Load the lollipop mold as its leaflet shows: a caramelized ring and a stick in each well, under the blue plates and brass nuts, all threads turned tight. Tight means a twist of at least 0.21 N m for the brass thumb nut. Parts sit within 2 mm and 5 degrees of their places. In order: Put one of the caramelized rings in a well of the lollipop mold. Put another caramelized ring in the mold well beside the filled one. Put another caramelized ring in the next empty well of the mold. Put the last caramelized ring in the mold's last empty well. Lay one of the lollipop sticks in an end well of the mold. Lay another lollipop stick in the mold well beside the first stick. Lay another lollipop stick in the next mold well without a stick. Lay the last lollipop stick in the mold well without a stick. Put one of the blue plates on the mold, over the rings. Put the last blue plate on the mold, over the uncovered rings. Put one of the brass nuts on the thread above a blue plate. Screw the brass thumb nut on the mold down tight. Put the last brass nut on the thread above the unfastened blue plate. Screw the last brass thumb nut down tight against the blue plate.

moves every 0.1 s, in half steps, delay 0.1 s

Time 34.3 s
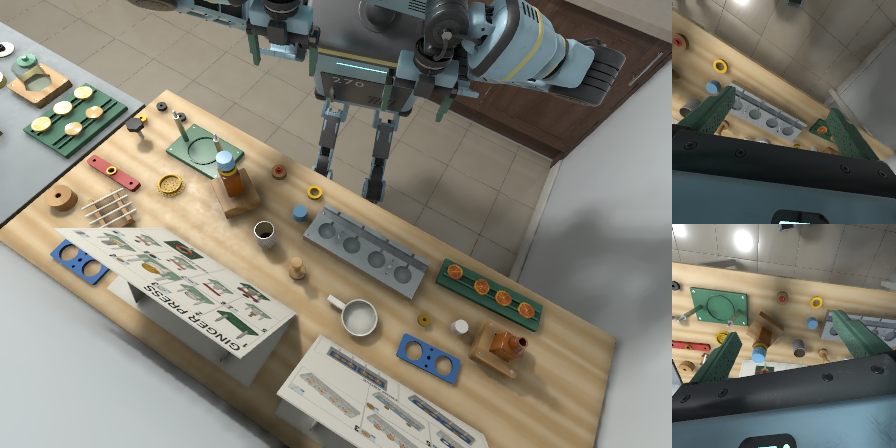C564 R479636413500600500598500480110e413611438 L549644392500600500598500481110e624610389

hold
B504501500
B514504500
B528509500
B541513500
B551516499
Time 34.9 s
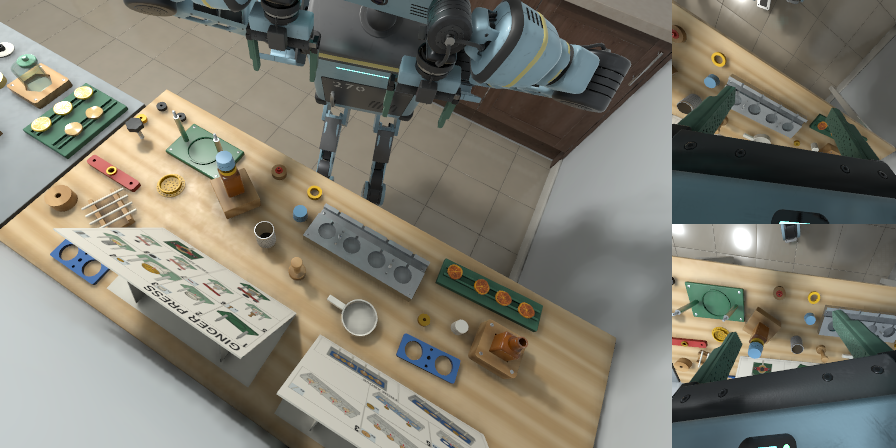C564 R480636406500600499598500480110e414611432 L550644385500600500598500481110e624610383

B556517499
B558518499
B555517500
B549515500
B540512500
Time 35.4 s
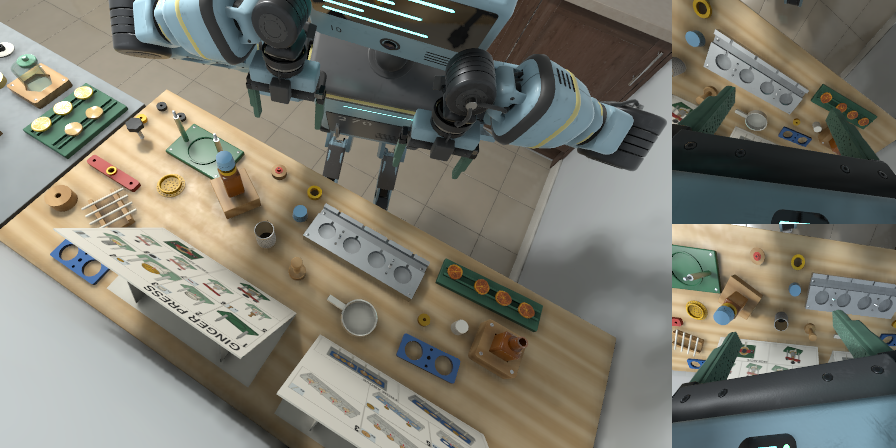C564 R483637373500600500598500480110e417611402 L553644353500600500598500481110e628610352

B527509499
B513504500
hold
hold
hold
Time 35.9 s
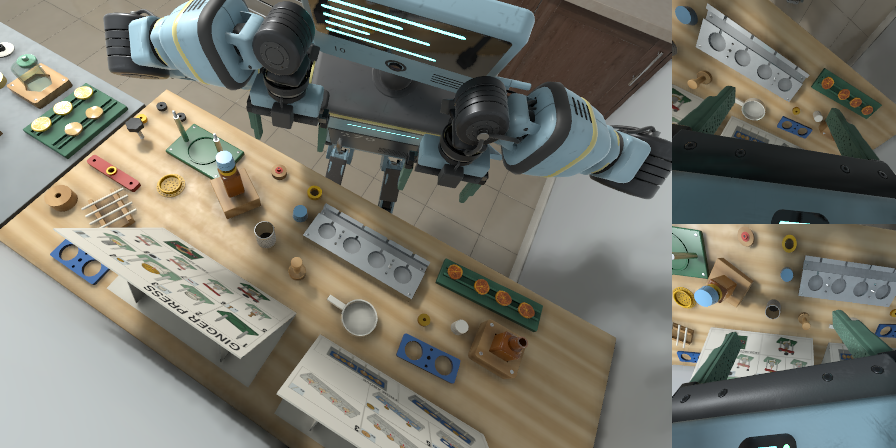C564 R485636364500600500598500480110e419611389 L554644343500600500598500481110e629610339

hold
hold
hold
hold
R487508501500502500500 L507510493500506500500
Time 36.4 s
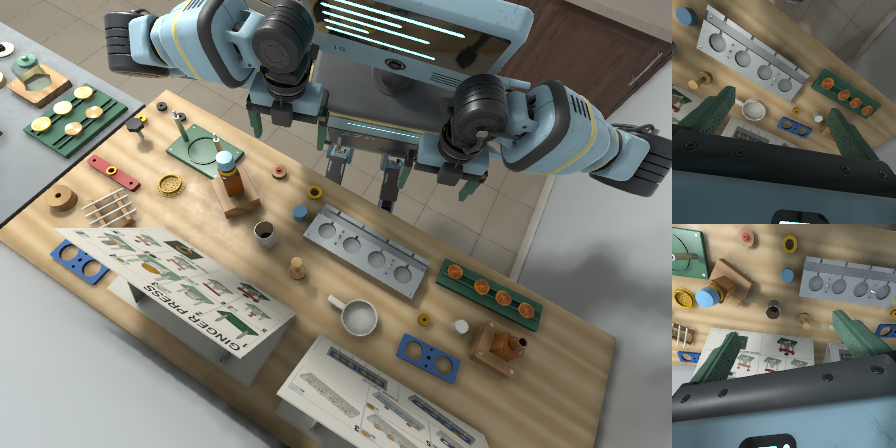C564 R484636364500600500598500480110e419611389 L554644343500600500598500481110e629610339

R469520501500506500500 L519524481500514500500
R449534502500512500500 L533542470500526500500
R433546503500516500460 L543556460500538500460
R415558505500520500460e444558557 L554570451500548500460
R403566505500522500460e443566570 L560578442500554500460
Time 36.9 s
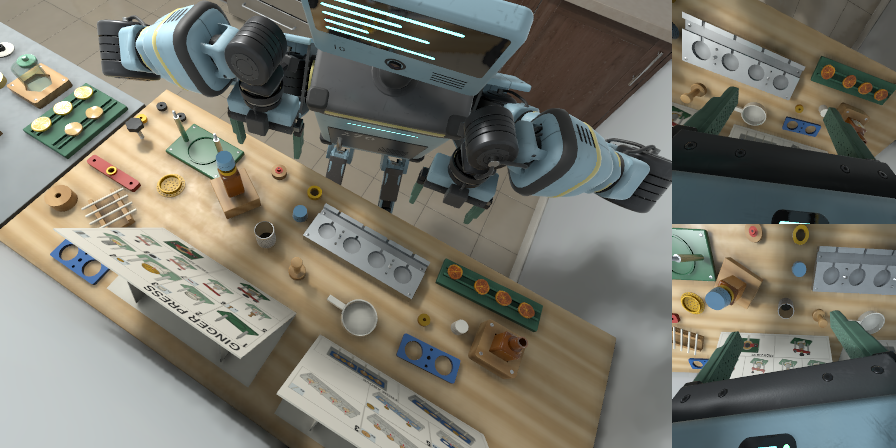C564 R472645364500600500596500471098e411619394 L562654336500600500591500459096e635618337

R399570505500524500460e449570576 L565582439499556498465
R396570505500524500460 L567584438499558498500
R396570505501524502460 L571580440500558500500
R396570505501524502468 L578574443500558500500e560554531
R398570504500524500500 L589564446499558498500e561546539
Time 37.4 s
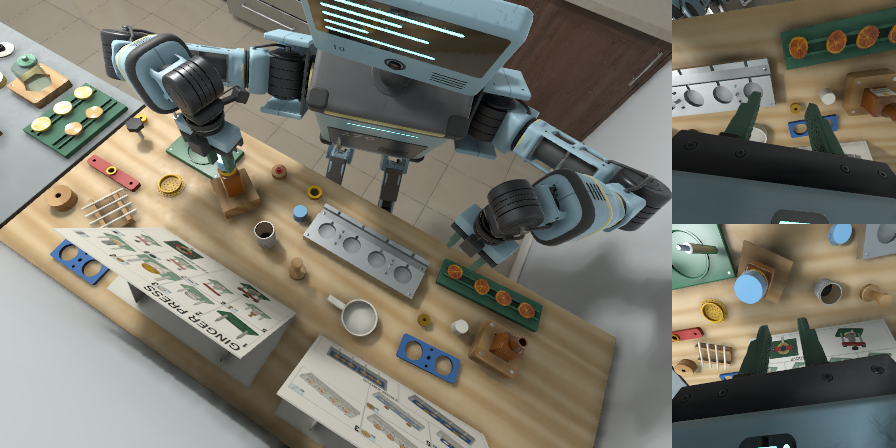C564 R445664365500600500587500450026e398638415 L580676320500600501558501419053e651638339

R398570504498524501500 L596554450499560498500e561538547
R398570504499524503500 L606540458500560500500e562530556
R398568504499524503500 L612526464498558501500
R398570504498524501500 L615518469499558498500
R399568505498522501500 L616514473499558498500
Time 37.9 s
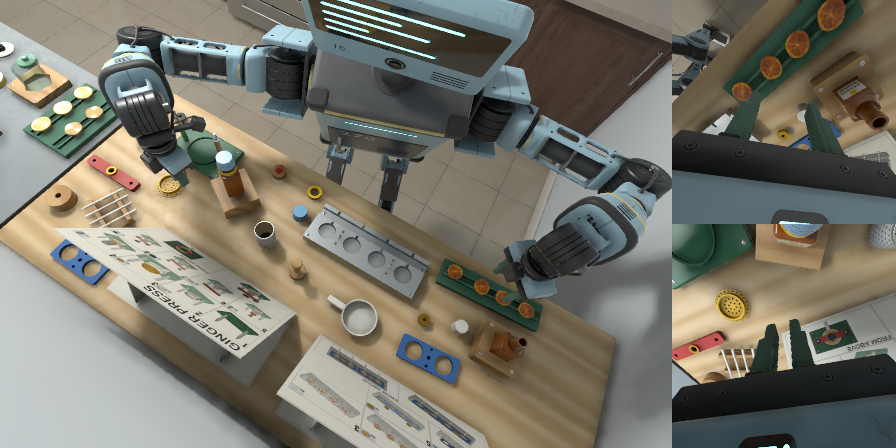C564 R418683367500600500573500432015e395651434 L608688308499600500509500400053e668648352

R410560503500520500500 L609528478499558498500
R425550501501518502500 L600550481500558500500
R447536498499512503500 L570568486500552500500
R466522498498508501500 L540572491499542498500
R483510499 L514558496499526498500
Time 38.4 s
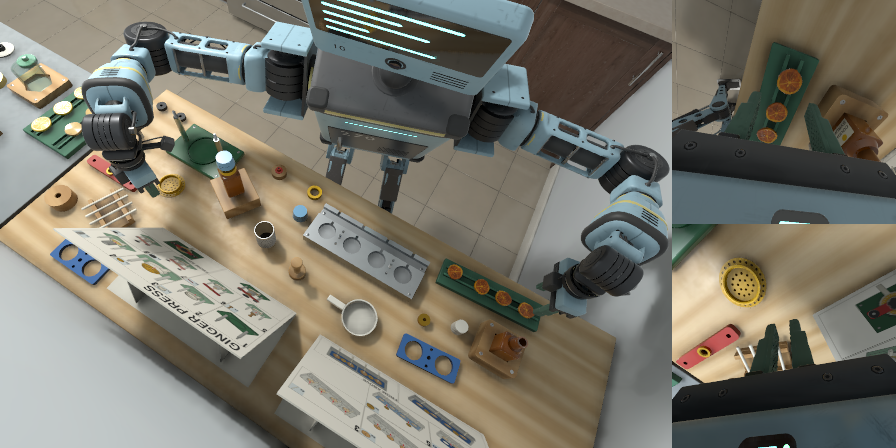C564 R398696367500600500562500421015e396655442 L632700303499600500460500409053e677653366

R494504499 L503540498499514498500
L500520500
hold
hold
hold
hold
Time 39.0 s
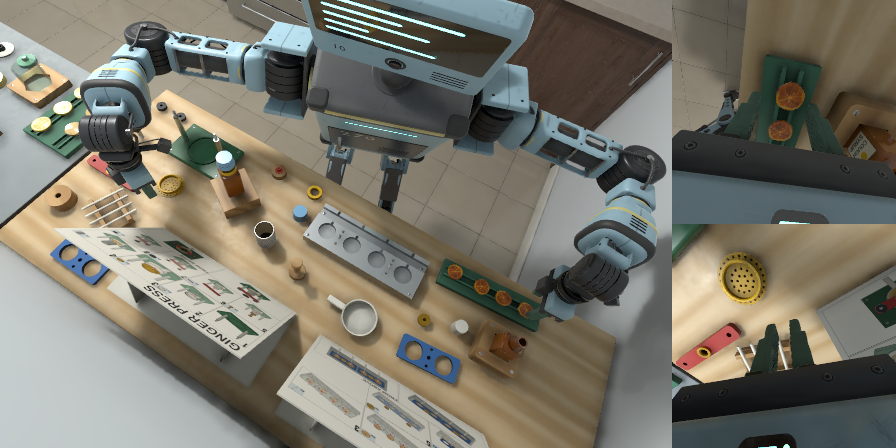C564 R397697367500600500561500421015e396655442 L634707303500600500451500413053e677655367

L498508497
L496518493501500502500
L496524490
L496524490
L498520494
L499516498
